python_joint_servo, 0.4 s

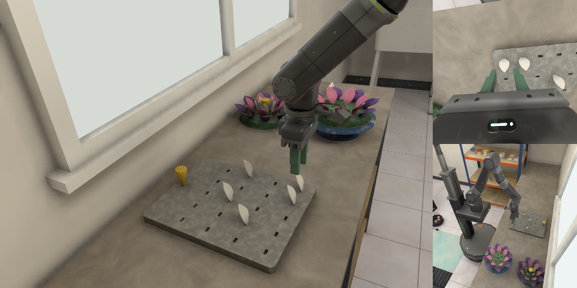R joints 2 38 100 0 43 0, 487 -82 98, -1 0 -100, 4 100 0, 38. Torso joints 469. Base. Camera 302 566 547, 46 -73 -50, -87 -49 -8
arm.servo_j([0.039, 0.656, 1.740, 0.001, 0.751, -0.003])
arm.gripper.move(0.038)
torso.move(0.469)
base.move(0.000, 0.000, 0.000)

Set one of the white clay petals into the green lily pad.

arm.servo_j([0.043, 0.665, 1.741, 0.003, 0.740, -0.004])
